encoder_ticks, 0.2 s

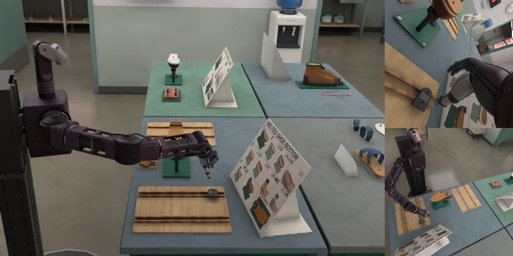R joints 91 47 -98 65 117 -49 -64, 634 -238 100, 27 -10 -96, 39 92 1, 66, tips 12 0 105, 20 79 105, 5 79 105, -8 34 55, -18 33 50. Torso joints 596. Base. Camera 137 -1671 970, 26 87 -41, 96 -27 2
3081,2579,938,2792,3379,1491,1319,66,12,0,105,20,79,105,5,79,105,-8,34,55,-18,33,50,596,0,0,2048

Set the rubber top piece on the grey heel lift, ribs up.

3022,2577,965,2725,3398,1496,1241,66,12,0,105,20,79,106,6,78,105,-9,34,55,-18,33,50,596,0,0,2048
